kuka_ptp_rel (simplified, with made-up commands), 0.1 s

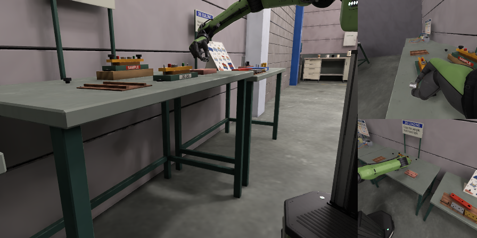R joints -37 100 72 56 118, 441 -466 941, -2 62 -78, 97 19 12, 7, tips 15 31 124, 15 62 125, 7 45 63, -10 43 56. Torso joints 644. Base. Camera 1004 548 944, -38 -89 -24, -92 40 -2

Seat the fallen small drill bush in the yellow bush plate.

PTP_REL {A1 1.31, A2 0.09, A3 3.13, A4 -4.33, A5 -2.29}
GRIP(0.0)
